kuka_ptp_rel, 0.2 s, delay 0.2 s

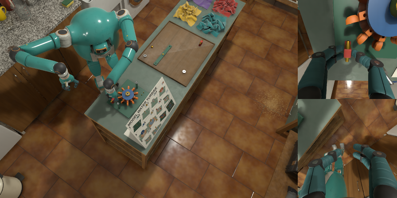R joints 119 98 -86 123 -69 89 -30, 387 -312 175, 1 0 -100, -18 -98 0, 28, tips 0 -23 145, 12 22 147, -12 22 147. L joints 120 18 -96 57 -68 78 88, 540 -82 59, -1 -1 -100, 88 47 -1, 17, tips 0 18 146, 12 -16 147, -12 -16 147. Torso joints 441. Base. Camera 1248 -169 1520, -37 20 -91, 44 90 2

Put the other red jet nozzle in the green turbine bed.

R: GRIP(28.5)
L: PTP_REL {A1 0.10, A2 0.04, A3 0.08, A4 -0.04, A5 0.05, A6 0.14, A7 -0.03}
L: GRIP(24.3)
L: SET_index({index_x 0.0, index_y -1.1, index_z 0.0})
